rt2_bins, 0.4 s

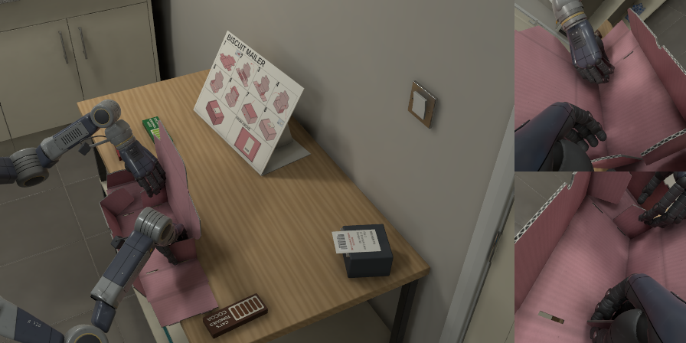R 587 -100 836, 18 -18 -97, 28 95 -13, 6, tips 13 40 124, 20 53 121, 4 70 123, -12 73 122, -28 74 109. L 598 125 901, 20 5 -98, -23 97 0, 37, tips 15 -21 124, 21 -73 125, 4 -73 125, -12 -73 122, -27 -76 109. Base. Camera 299 -1198 2092, 33 68 -65, 90 -44 0

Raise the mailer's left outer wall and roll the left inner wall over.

0 128 128 128 128 128 128 255 128 128 128 128 128 128 128 128 128 128 128 128 128 128 128 128 131 98 128 128 128 156 128 128 128 128 128 128 128 128 128 128 128 128 128 128 128 128 128 128
